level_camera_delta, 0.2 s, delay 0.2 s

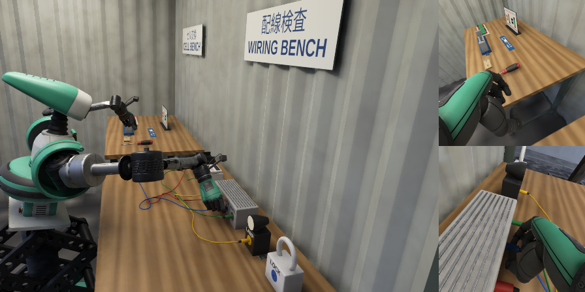R 45 596 1051, 40 91 8, 21 -1 -98, 0, tips 15 35 105, 18 57 108, 6 45 62, -10 43 56, -21 42 51. L -452 451 1677, 42 90 10, 23 0 -97, 15, tips 17 -26 107, 17 -68 108, 6 -44 74, -10 -40 66, -21 -39 59. Base. Camera 625, 2 30 95, 100 -5 0

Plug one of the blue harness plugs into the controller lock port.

R509501500500500500499t506523485i506477484m500500500r500500500l500500500 L503501501500500500501t500500500i500500500m500500500r500501500l500500500 B500500501
